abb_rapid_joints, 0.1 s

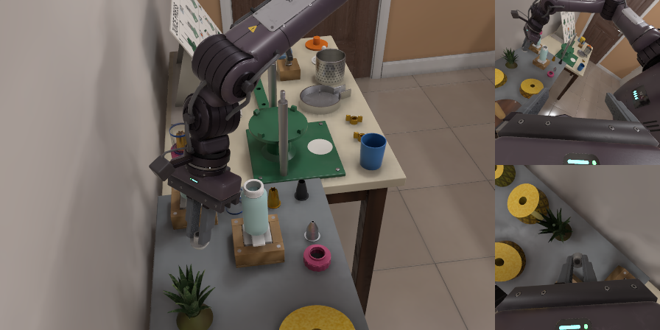R joints 97 45 -121 74 -47 15 -98, 620 -291 909, 23 21 -95, 68 -73 0, 16. L joints 34 62 -11 143 -66 29 -75, 309 47 1182, -5 -87 -50, -90 -17 40, 110. Torso joints 773. Camera 592 245 1497, -9 -76 -65, -98 16 -6
T_ROB_R: MoveAbsJ [97.0,45.2,-121.5,74.0,-47.2,14.9,-98.5], vmax, fine, tool0;
T_ROB_R: g_MoveTo 16.2;
T_ROB_L: MoveAbsJ [33.8,61.8,-10.7,142.7,-65.9,29.3,-74.9], vmax, fine, tool0;
T_ROB_L: g_MoveTo 110.0;
Set_torso [773.5];

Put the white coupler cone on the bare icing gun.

T_ROB_R: MoveAbsJ [103.5,52.0,-120.3,83.3,-53.3,13.1,-96.1], vmax, fine, tool0;
T_ROB_R: g_MoveTo 12.3;
T_ROB_L: MoveAbsJ [34.0,61.8,-10.8,142.7,-65.9,29.2,-74.9], vmax, fine, tool0;
